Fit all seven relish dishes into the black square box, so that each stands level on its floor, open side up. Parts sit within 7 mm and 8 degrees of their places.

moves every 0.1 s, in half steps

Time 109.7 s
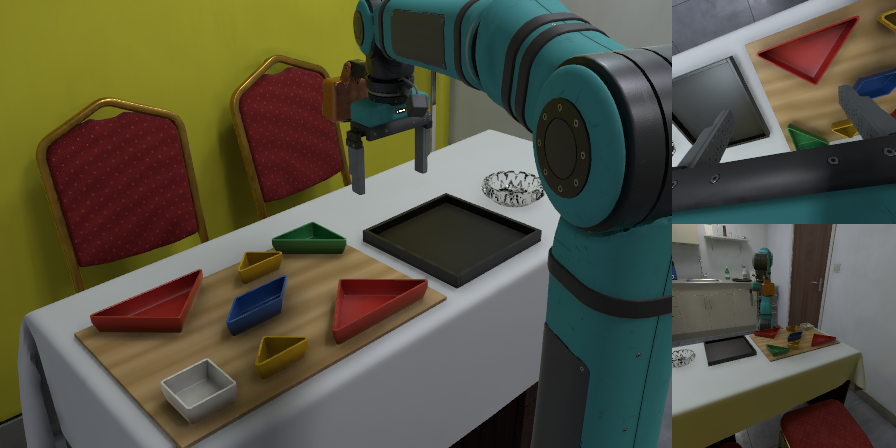C528 R516615500500600500419500442110

R501498497500500500492
R492500498
R480504497500502500493
R458512498500510500500
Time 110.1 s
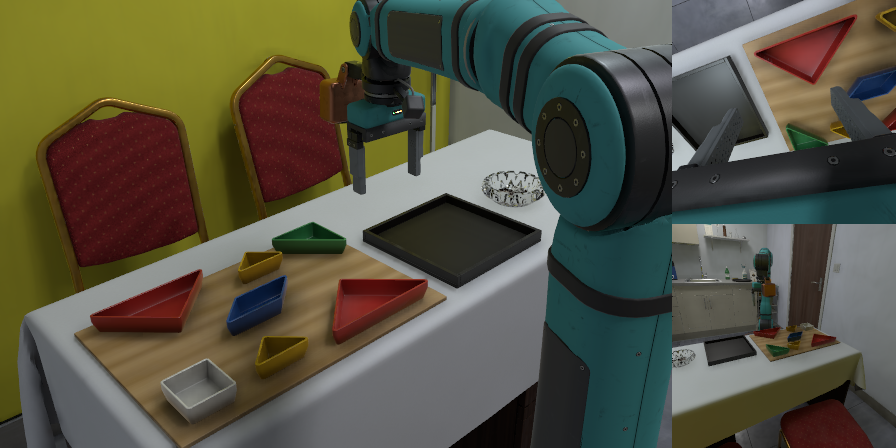C528 R514616500500600500418500443095

R433520497500522500492
R415528498500532500500
R405530496500540500493
R404532495501542502500
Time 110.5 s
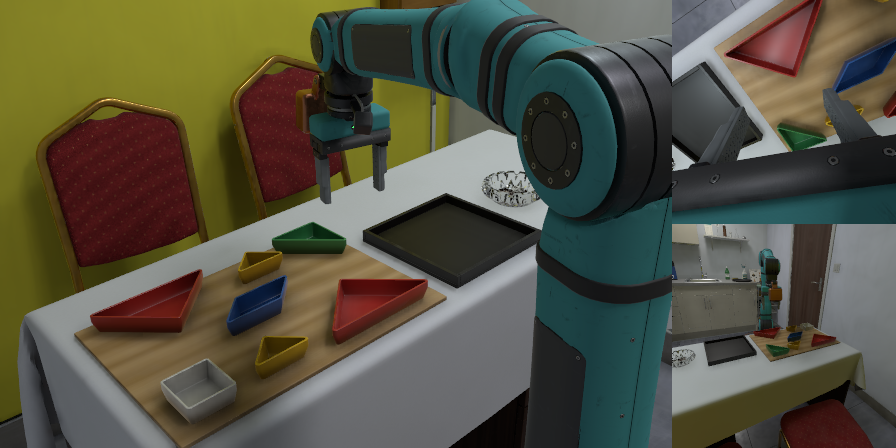C528 R500621500501600499408500460080

R402532495501544502492
R403532497501544502500
R403532497500544500492
R403530497500544500500
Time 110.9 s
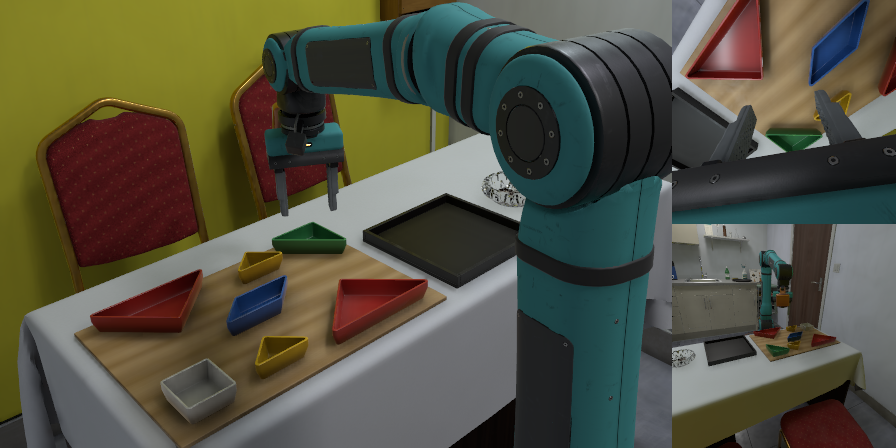C528 R482627500501600500401501486064

R404530495501544502493
R405532496501544502500
R405532496501544502492
R403532497500544500500
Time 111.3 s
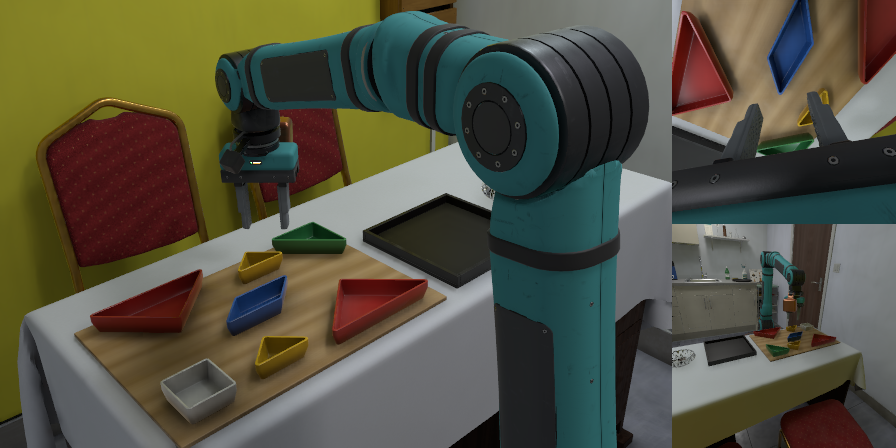C528 R465633500500600500401500513049

R403532497500544500492
R403532497501544502500
R403532497501544502493
R403530497501544502500
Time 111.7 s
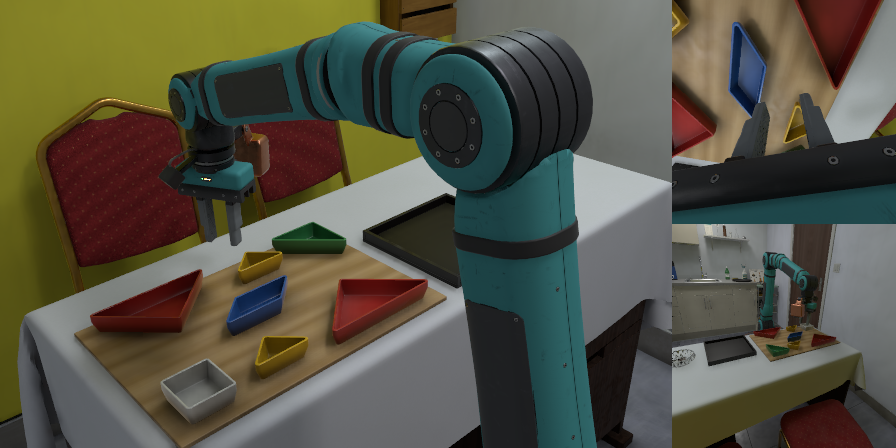C528 R448639500501600500408500540034

R403532497500544500492
R405532496500544500500
R405532496499544503500
R405532496499542503500
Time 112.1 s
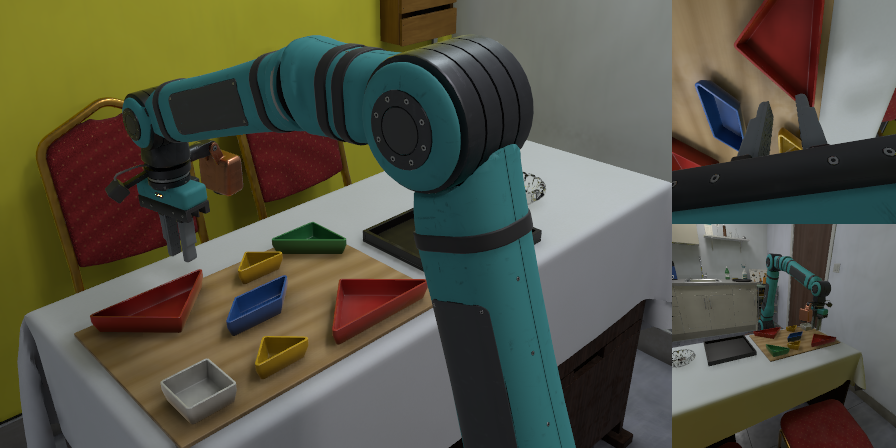C528 R431645500501600500422500563026

R406530498501540502500
R419526498500530500500
R437518497500518500500
R465510498
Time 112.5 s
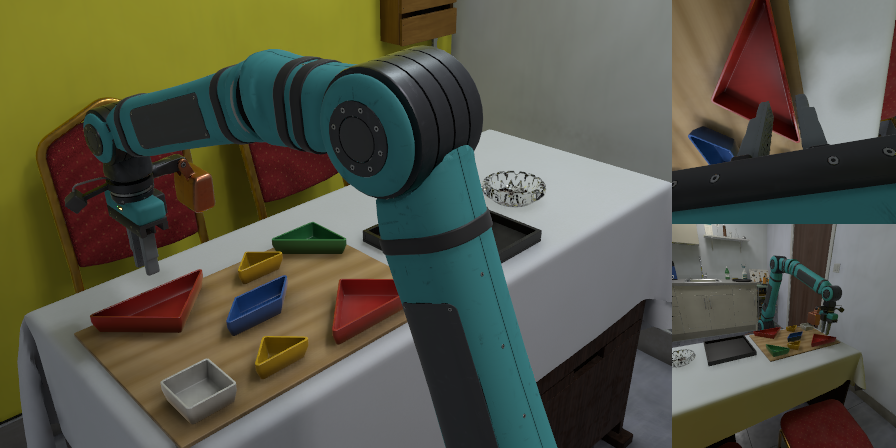C528 R417650500501600500434501575026

R484504500
hold
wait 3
R504496498
R504494498
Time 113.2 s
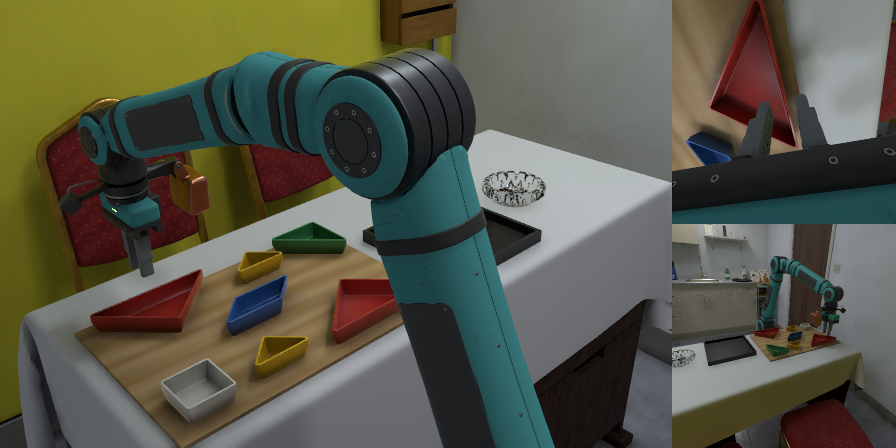C528 R416650500501600500434500575026

hold
R504496498
hold
hold
hold
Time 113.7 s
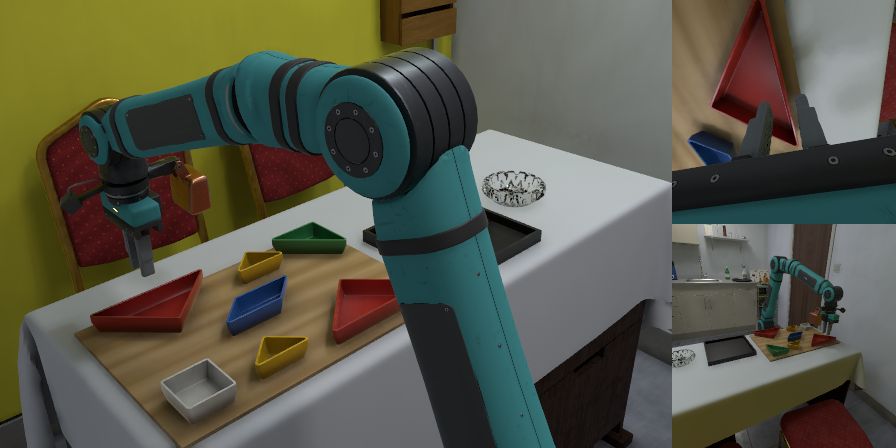C528 R416650499501600500434500575026

R503506501
R503516501
R504532500
R504544500
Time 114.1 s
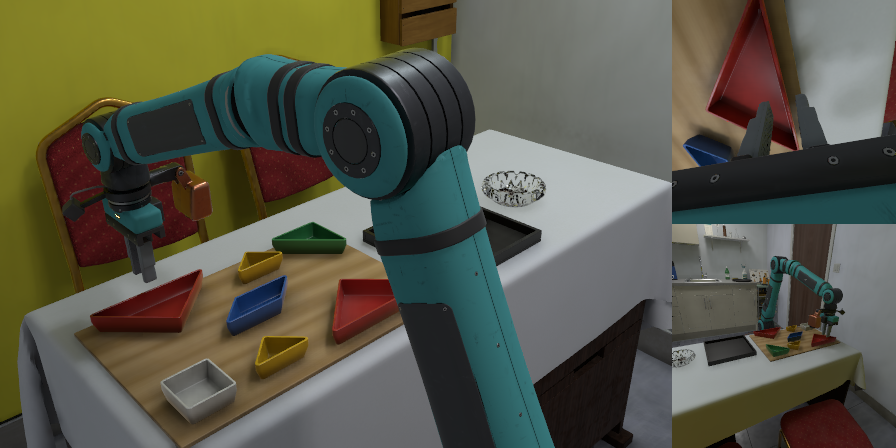C528 R416654500501600500434500575026

R504548500
R502544499
R502534499
R502524499
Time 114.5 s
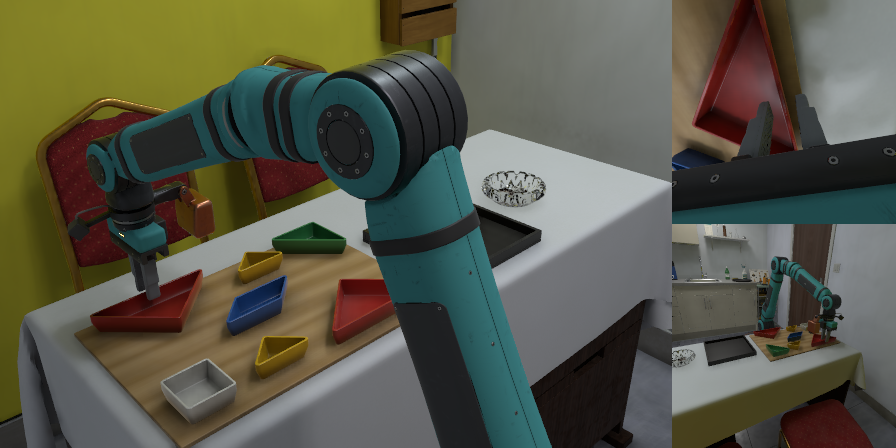C528 R417662500501600500434501575026

R502512499
hold
hold
R502498499501500502474
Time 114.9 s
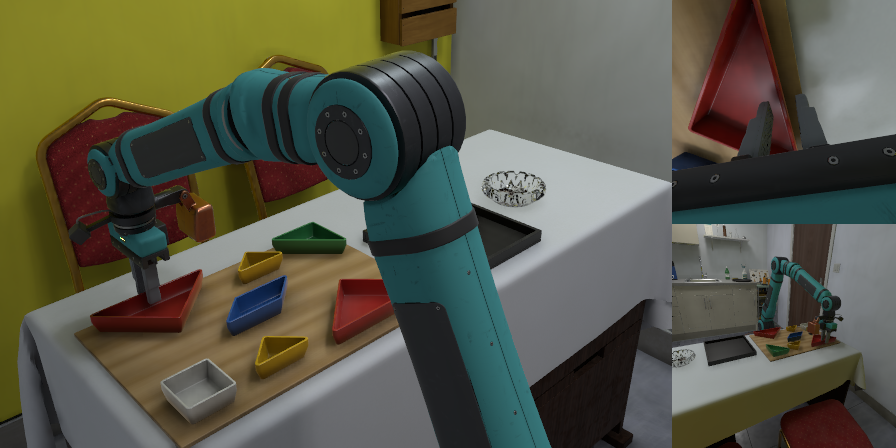C528 R416663500501600500434500575026

hold
hold
hold
hold
hold
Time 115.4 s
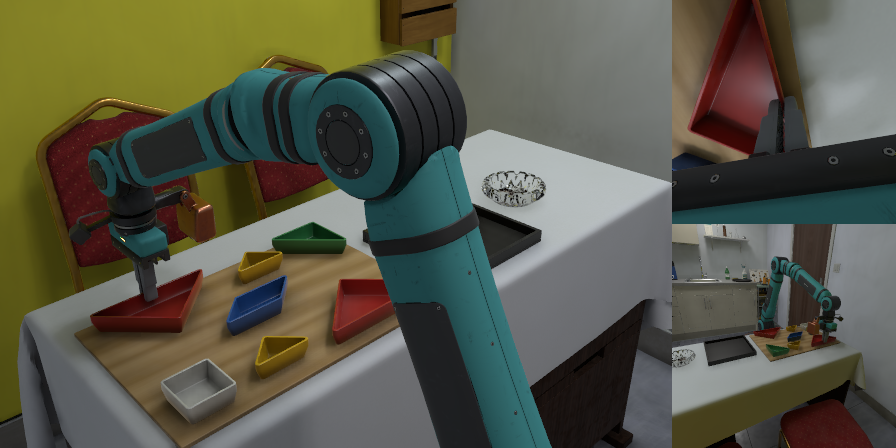C528 R417663500500600500434500575004

R502486499
R502468499
R505438502
R513416507
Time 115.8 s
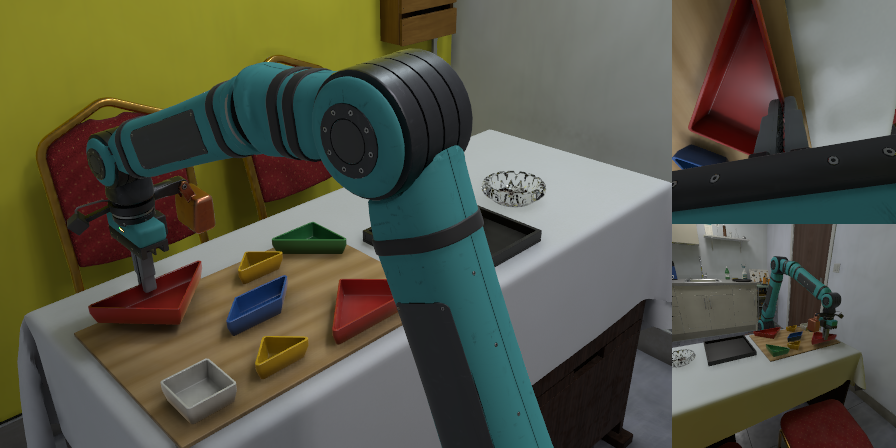C528 R417657500500600501434500575004

R544416527
R576434548
R603462565
R613482571
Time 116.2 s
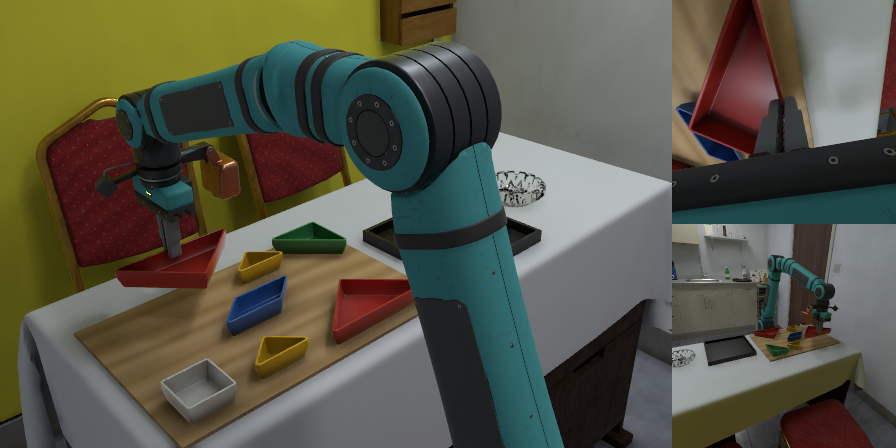C528 R430647508499600500434500575004

R617492571
R617494571
R618496573
R616498574
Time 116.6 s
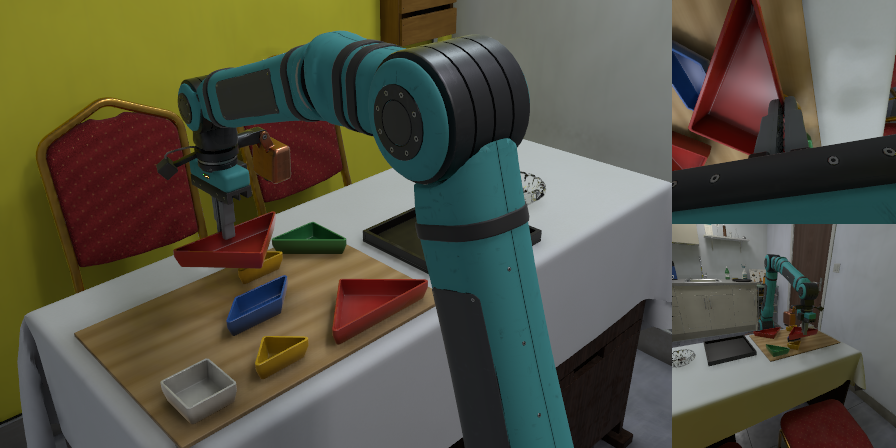C528 R450646521499600500434499575004

R616498574
R616498572
R617498571
R617498571
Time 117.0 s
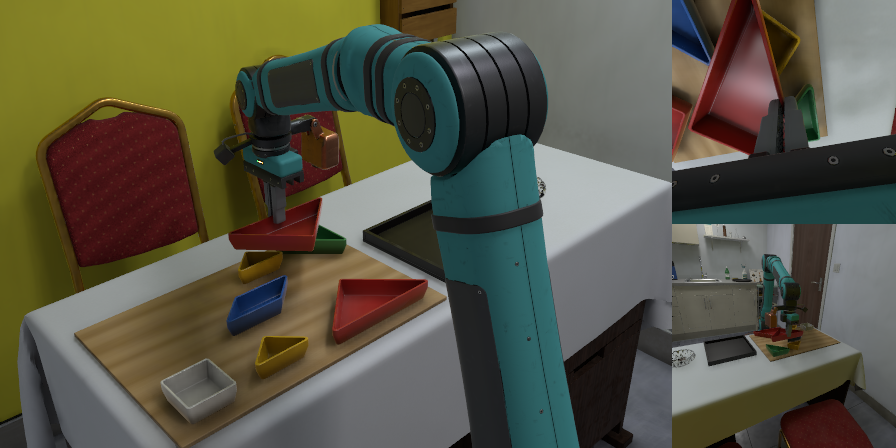C528 R471646534499600500434499575004

R616498572499500498500
R616498572
R616498574
R616496574
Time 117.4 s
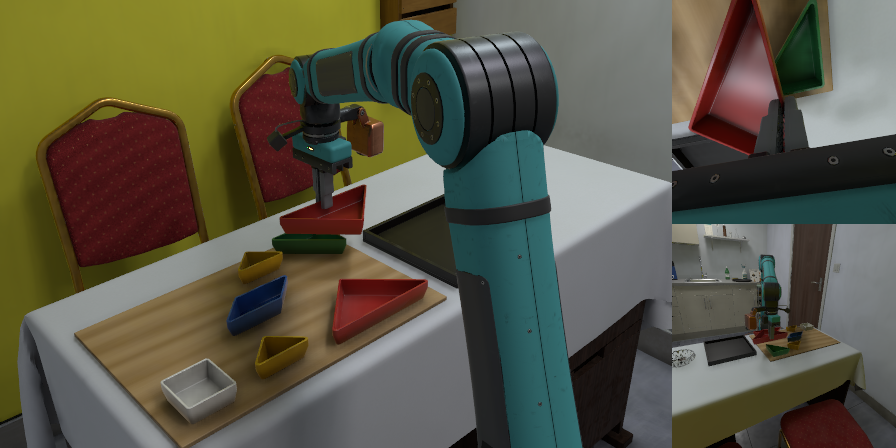C528 R491646547499600499434500575004

R616498572
R616498572
R615504570
R613510571
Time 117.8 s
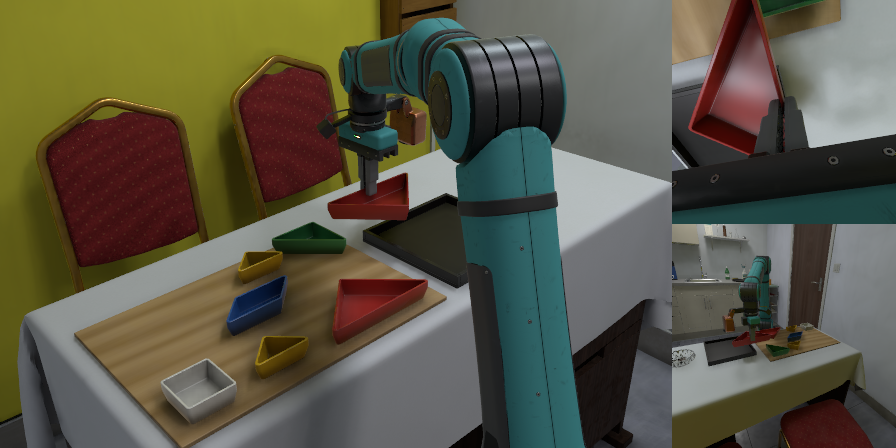C528 R512647560499600499434500575004

R609518569
R599522563
R577522547
R554518533
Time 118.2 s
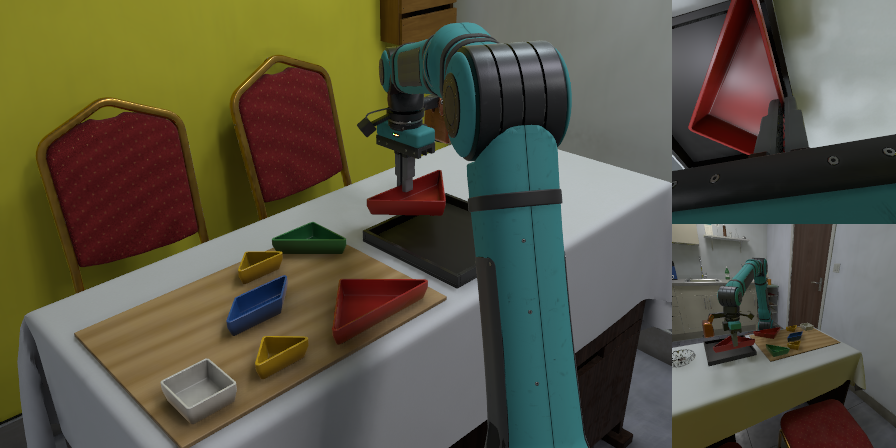C528 R528651570499600499434500575004

hold
R512502505
R502496499
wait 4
R498496496
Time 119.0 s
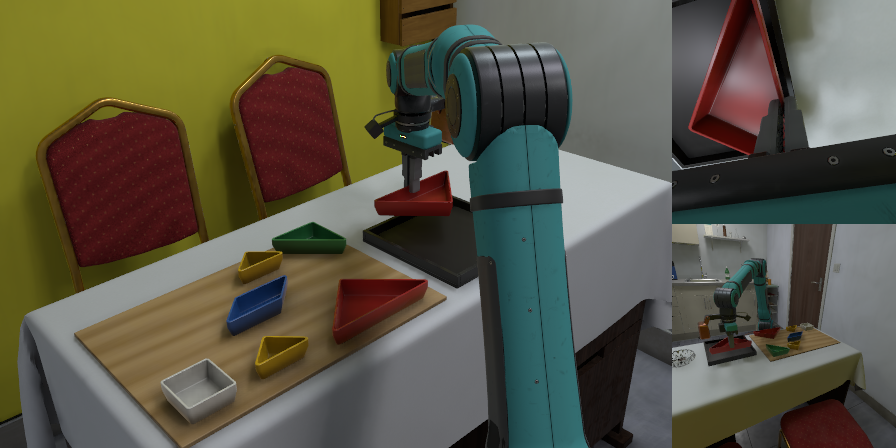C528 R531652572500600500434500575004

R495496496
hold
R498496496
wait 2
R501506497
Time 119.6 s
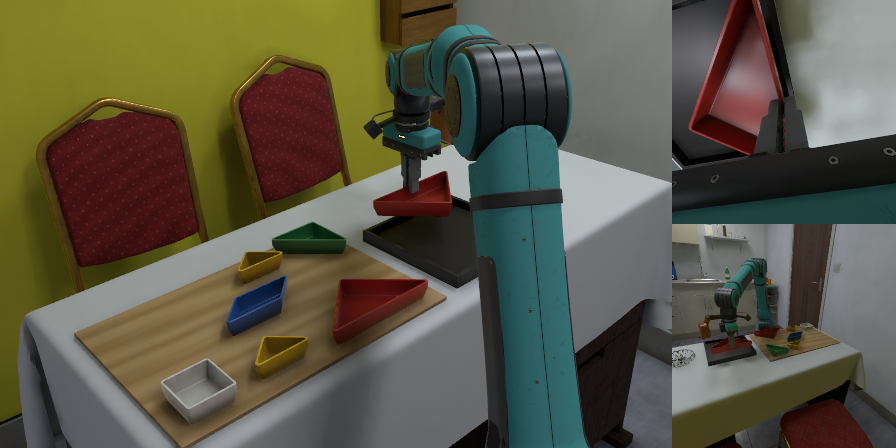C528 R530652571500600500434500575004

R501516497499502498500
R501530497
R499536498
R499538498
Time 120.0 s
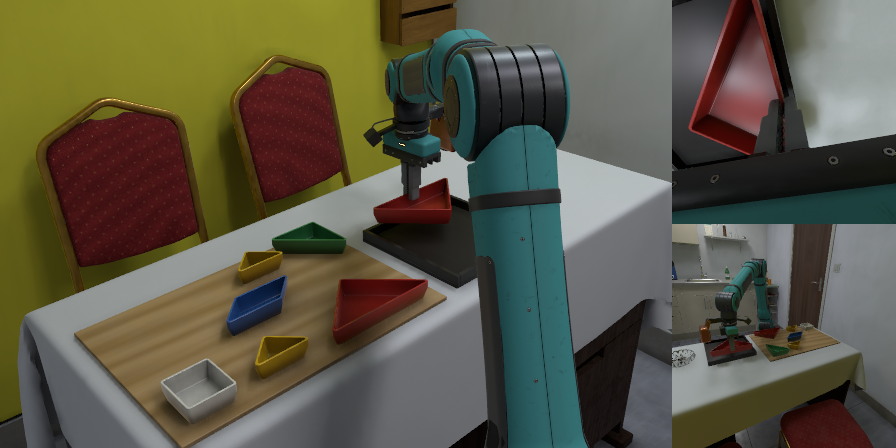C528 R530657571501600499435501576004

R499534498
R501526497
R501518497
R501508497
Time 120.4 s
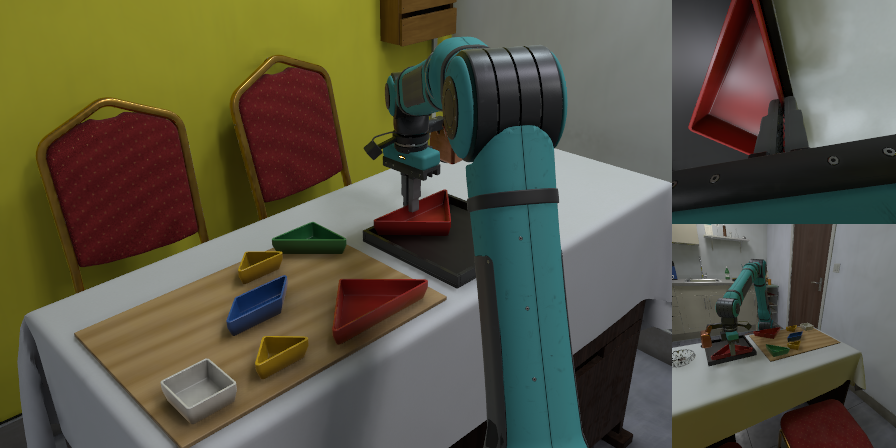C528 R530663571501600499435501576004

R499502498500500500522
hold
hold
hold
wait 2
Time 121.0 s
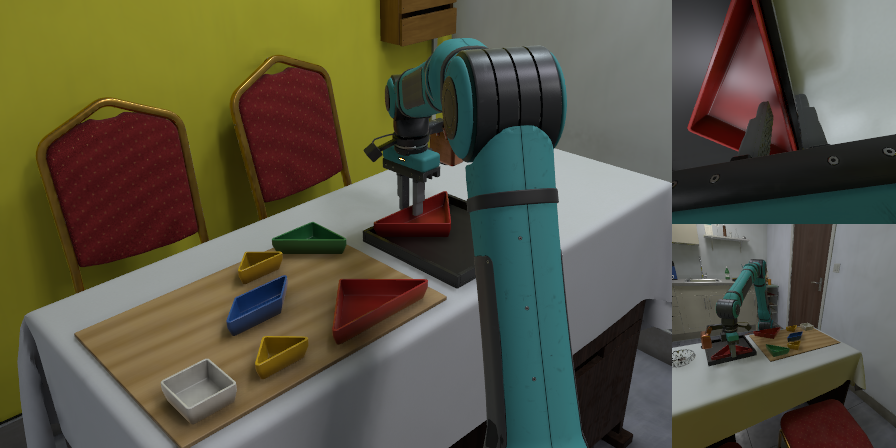C528 R530664571501600499435501576026

R501484497
R500470496
R497442486
R494426467
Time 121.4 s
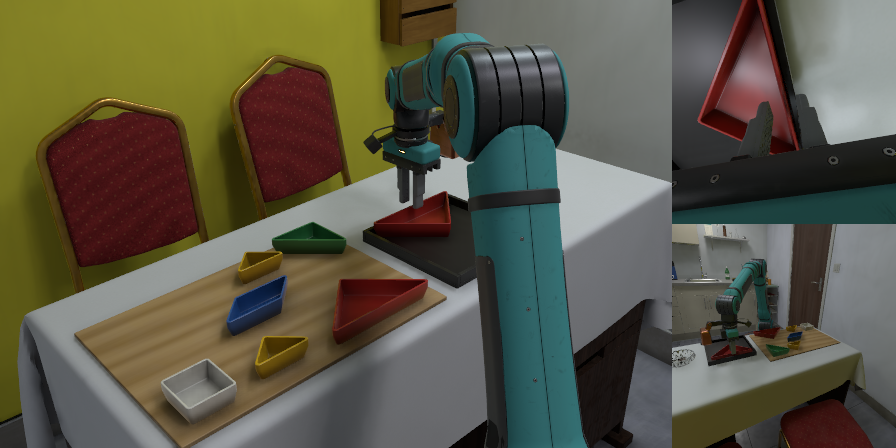C528 R530658570500600499435501576026

R487430432
R480452399
R474474375
R474488366
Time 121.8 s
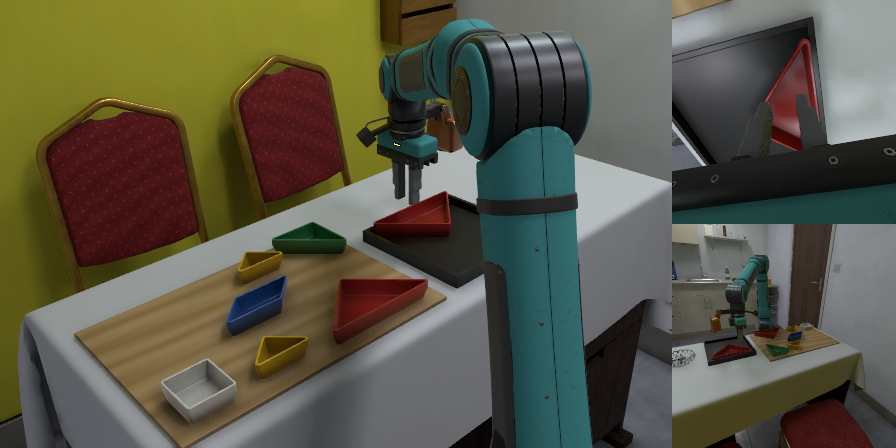C528 R526650553501600499435501576026

R475496364
R474498366500498500500
R474498366
R473496365
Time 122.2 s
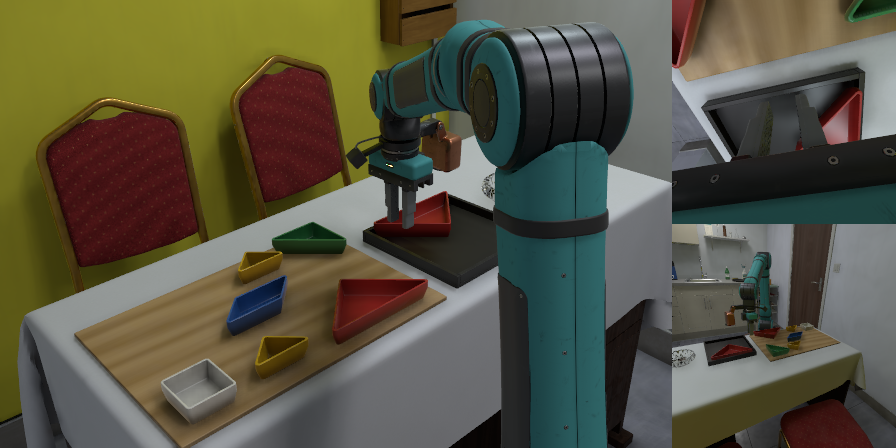C528 R522650530501600500435501576026

R473498365
R473498365
R474502366
R474504366
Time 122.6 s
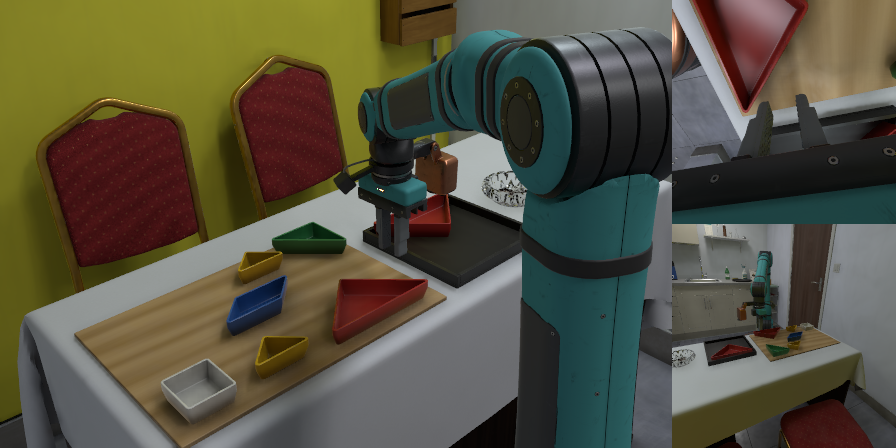C528 R517650506501600500434501576026

R476508370501500502500
R477510381
R481510406
R488508434
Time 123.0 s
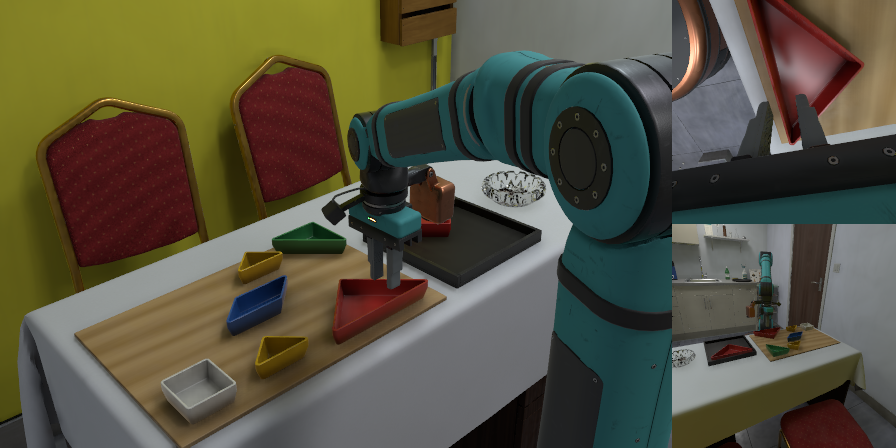C528 R513652487500600501434500576026

R495504464
hold
hold
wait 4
R500500500
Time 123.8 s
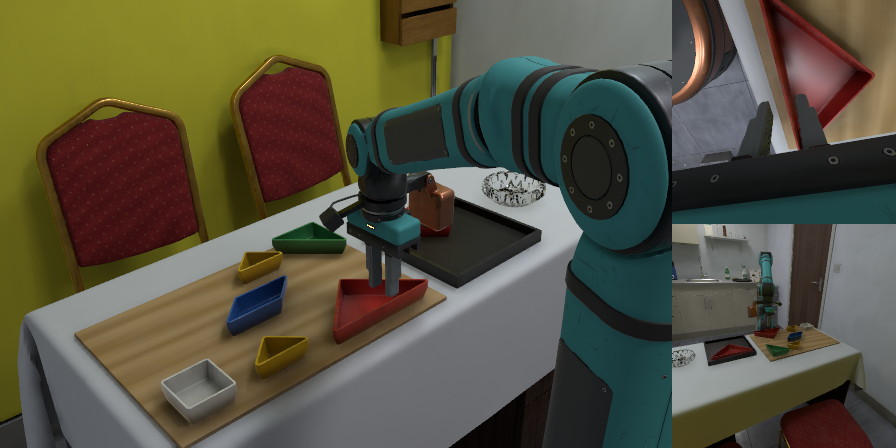C528 R512653484500600500434500575026

hold
hold
hold
R502508499
R502520499
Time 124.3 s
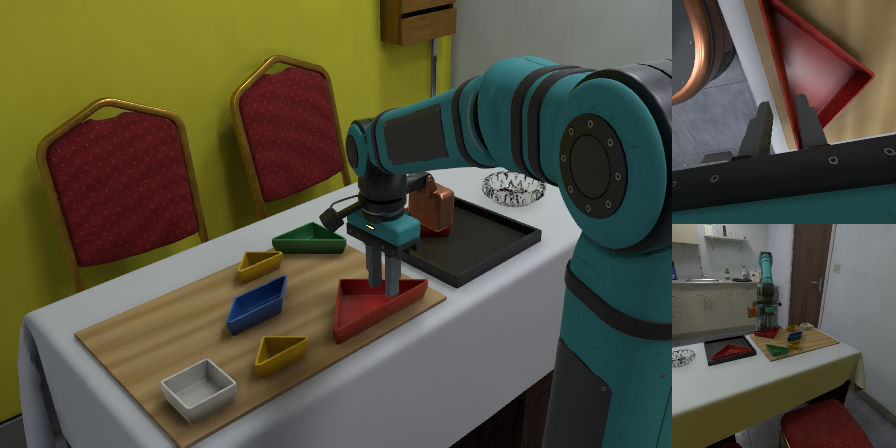C528 R512653484500600500434500575026

R500536500
R500544500
R500540500
R502528499
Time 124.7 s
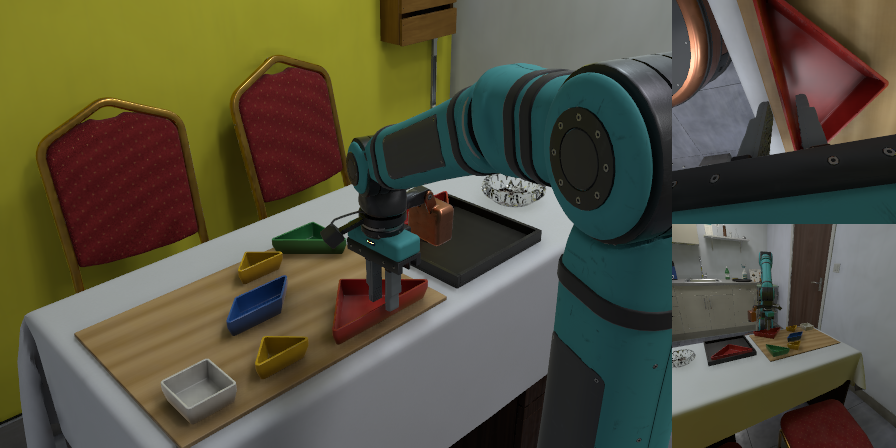C528 R512661485500600500434500575026

R501514497
hold
hold
hold
R501498497500500500474
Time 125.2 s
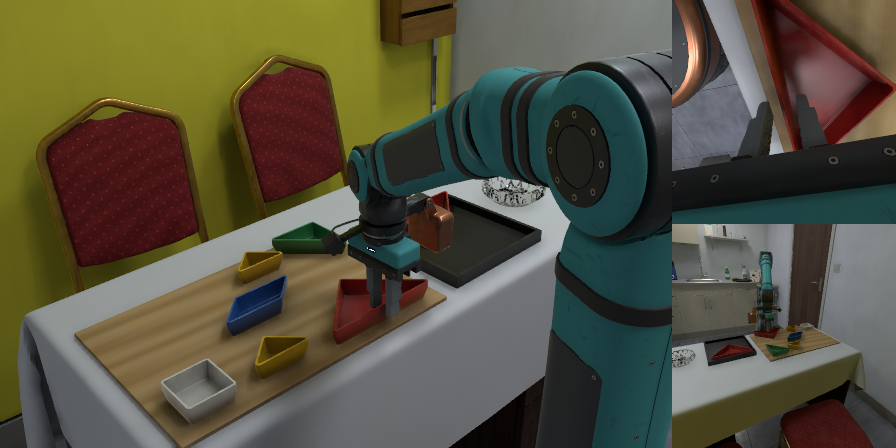C528 R512663484500600500434500575026

hold
hold
hold
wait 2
R500486500
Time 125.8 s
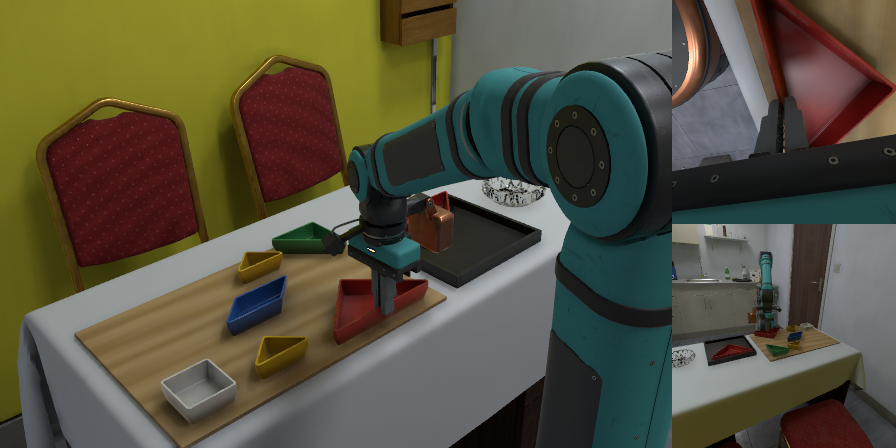C528 R512663484500600500434500575004

R500470500
R501442502
R502420504500504500500
R507422517500516500500
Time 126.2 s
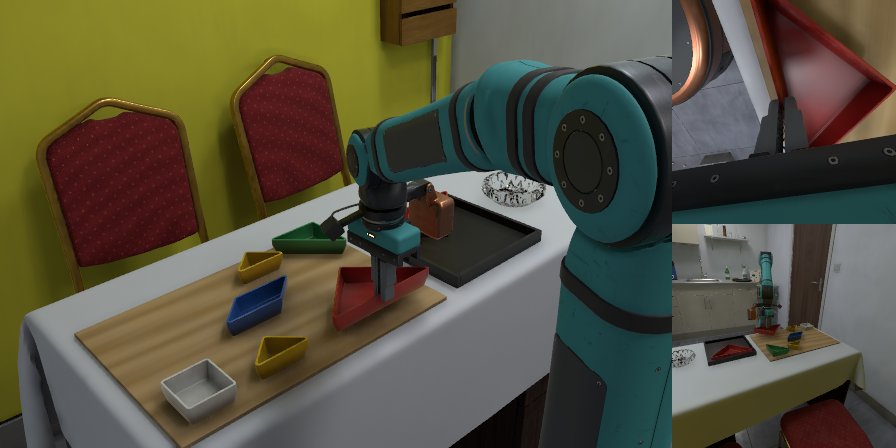C528 R513655485500600500435500576004

R511440533500532500500
R514466543500542500500
R514480547500546500500
R515488544500544500500
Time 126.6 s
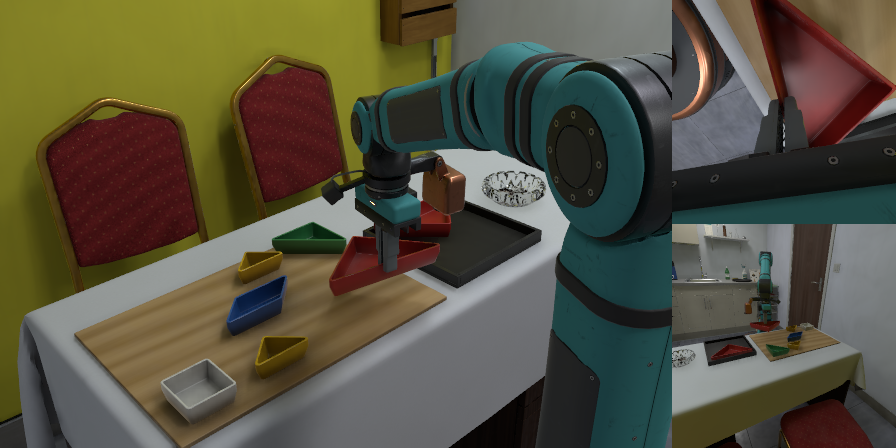C528 R515647491500600500453500588004

R516490546500544500500
R516494546500544500500
R514496547502546499500
R514496547502546499500
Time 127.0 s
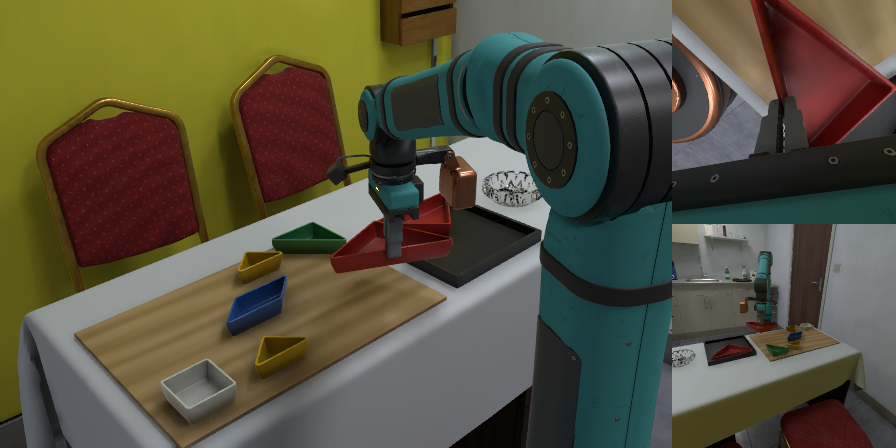C528 R517646500500600500479500598004

R516498546502546499500
R516496546500544500500
R515500544500544500500
R514500547500544500500
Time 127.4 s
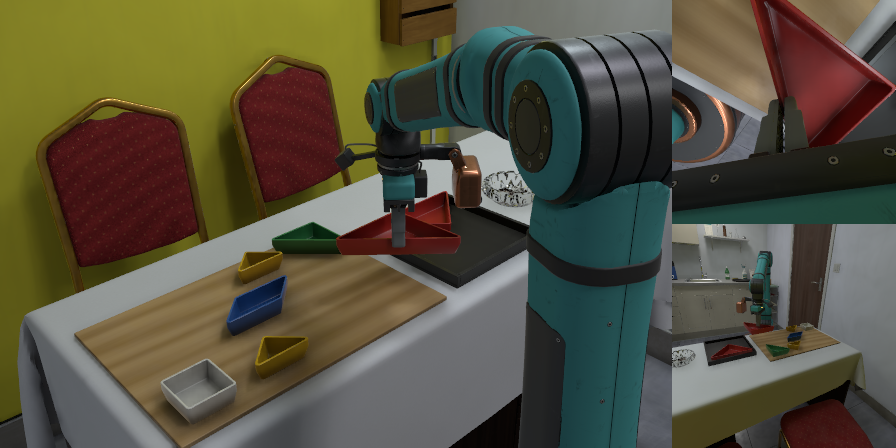C528 R520646508500600500507500600004

R516502546502546499500
R514502547502546499500
R515504544502546499500
R515506544500544500500
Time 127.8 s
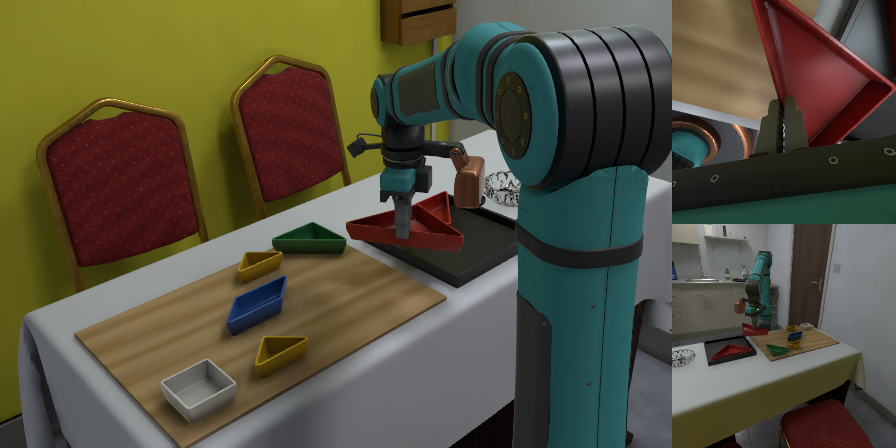C528 R523647517501600500535500594004

R515508544501544502500
R515510544503544501500
R512510544502544499500
R513510541502544499500
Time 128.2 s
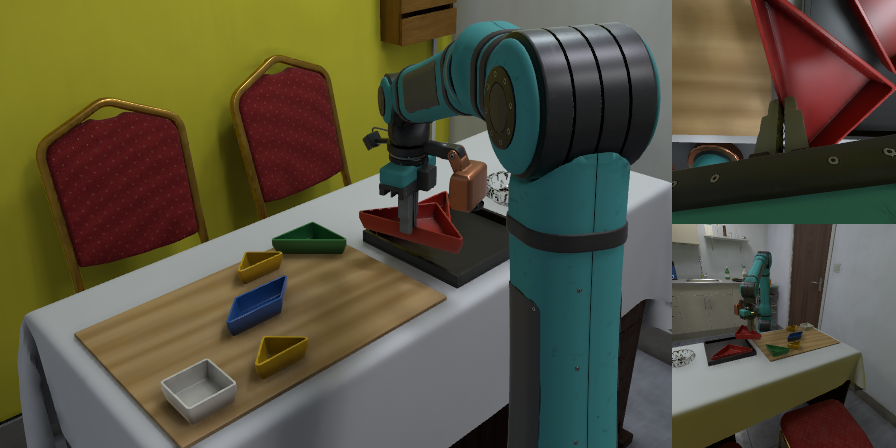C528 R525649525500600500559500581004

R513512541500540500500
R513510536500530500500
R510510531500520500500
R505506518
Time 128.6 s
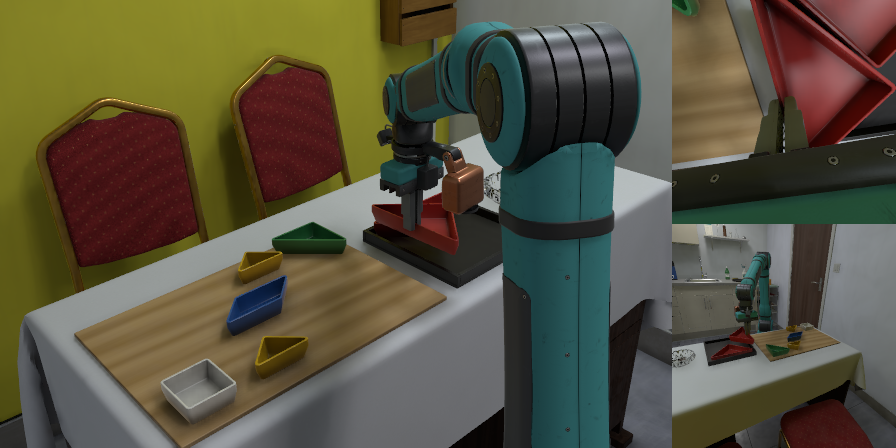C528 R528652532500600500574500567004

hold
hold
hold
hold
R499506498502500499500
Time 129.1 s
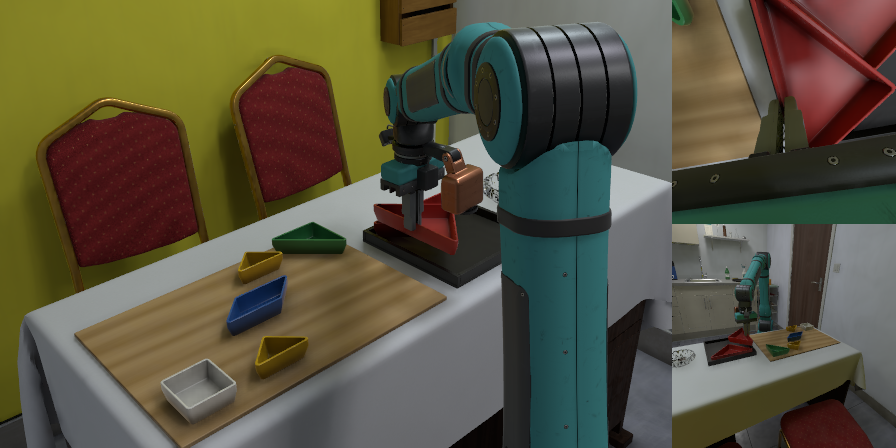C528 R528653533500600500575500566004

R499516498
R499528498
R499536498
R498536496
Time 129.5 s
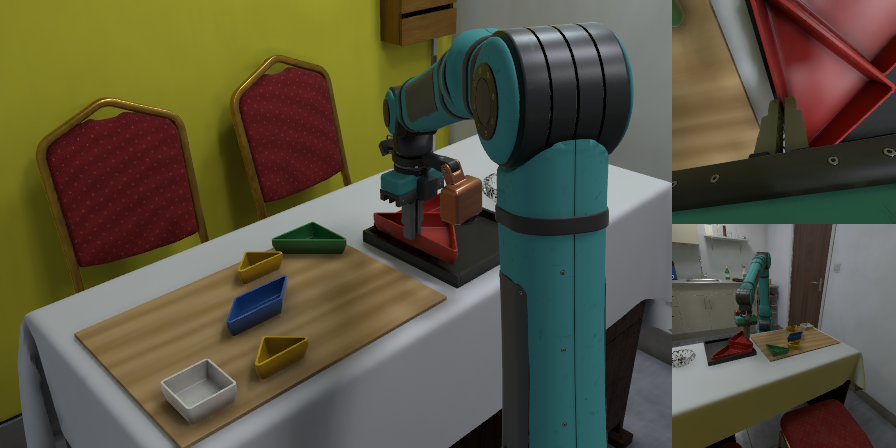C528 R528658533500600500575499566004

R498532496
R499524498
R501518497
hold
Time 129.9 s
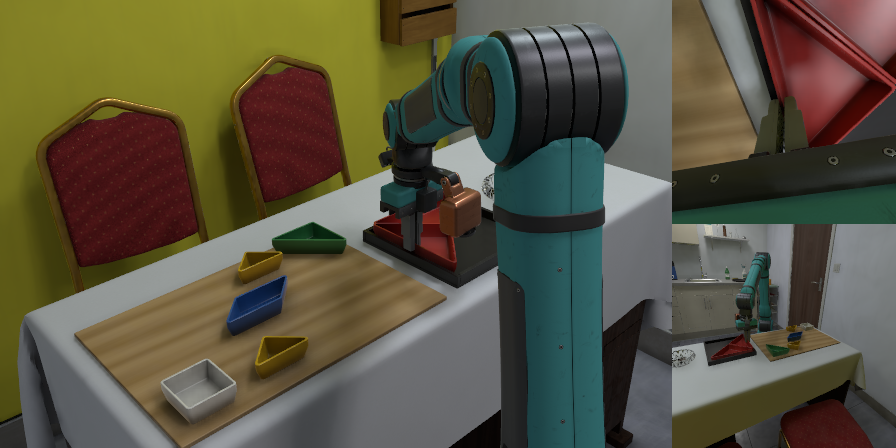C528 R528663533500600500575499566004

R501502497502500499522
hold
R499498498
hold
hold
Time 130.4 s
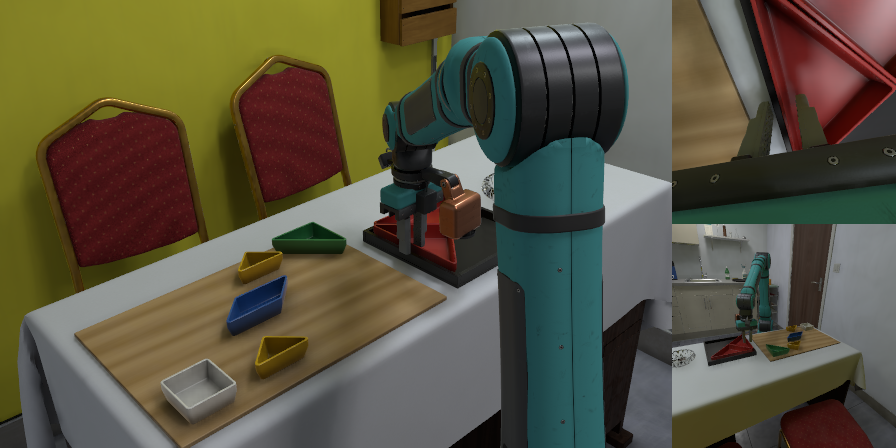C528 R528663533501600501575499566026

hold
R499486498
R498470496
R492444486500496500500
R486426474500492500500
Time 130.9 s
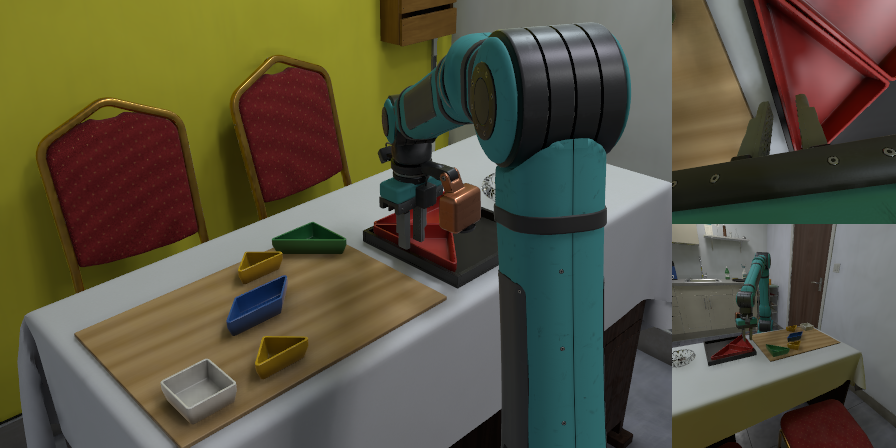C528 R527659533501600501575499566026

R471432454500478500500
R461454439500466500500
R452478428500458500500
R451490424498456501500
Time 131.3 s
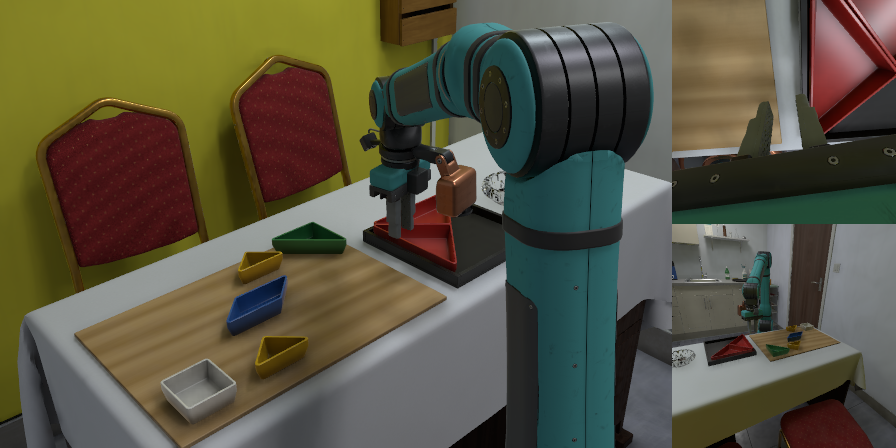C528 R521650524501600501562499578026

R451494424498454501500
R451496424498454501500
R451498424500454500500
R450498423500456500500
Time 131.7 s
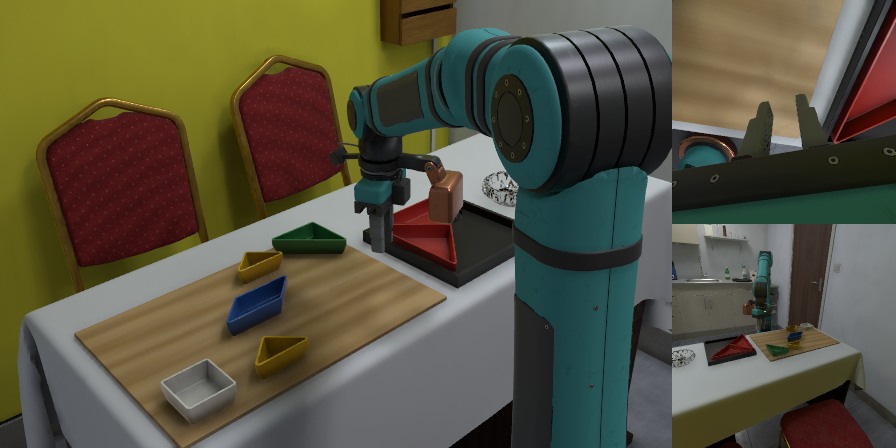C528 R512650511501600501538499592026

R451498424500456500500
R451498424500454500500
R452498423498454501500
R451498424498454501500
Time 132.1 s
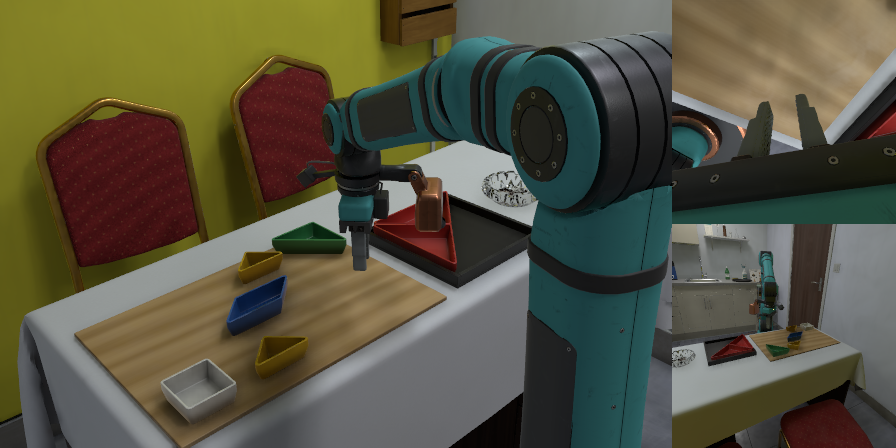C528 R503650498501600501511499599026

R452498423498456501500
R452498426500456500500
R452498423500454500500
R451498424498454501500
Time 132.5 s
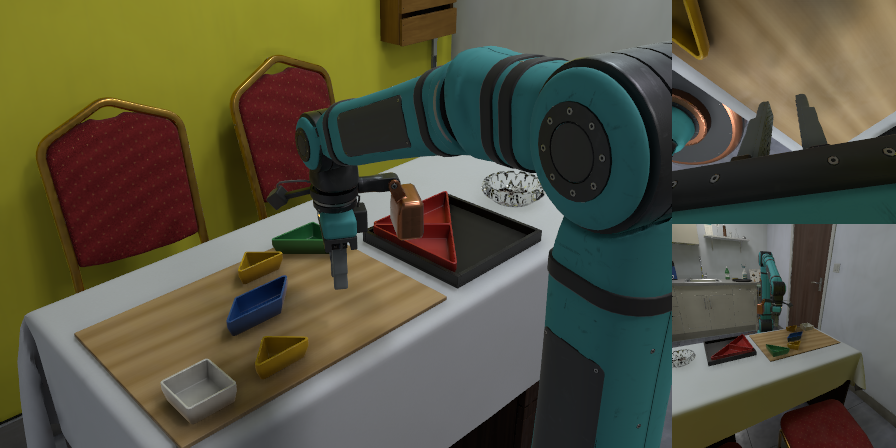C528 R494650485501600501484499599026

R451498424498454501500
R452502426498456501500
R453504425499456503500
R453506425499456503500
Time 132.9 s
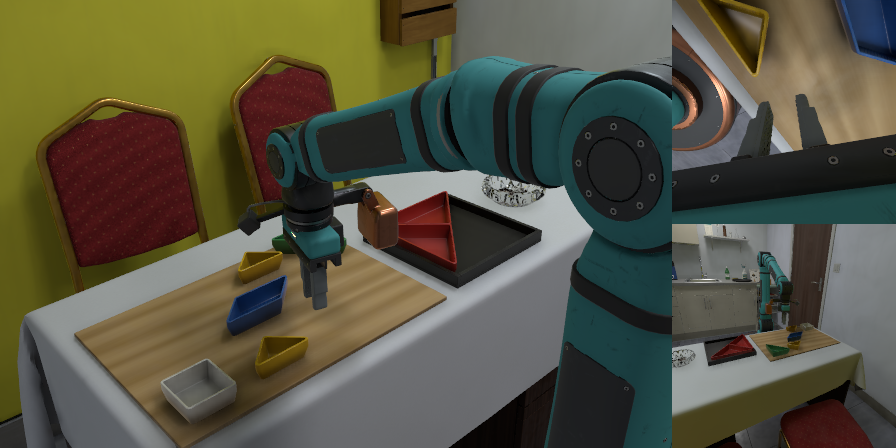C528 R486651472501600500457500590026

R453508425498456501500
R452508428500460500500
R461508439500472500500
R471508454
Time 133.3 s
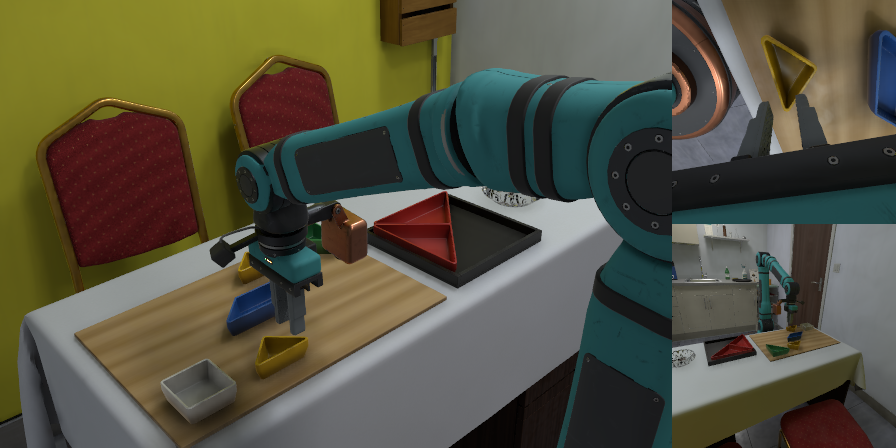C528 R477652459501600501436500577026

R486504474498494501500
hold
hold
hold
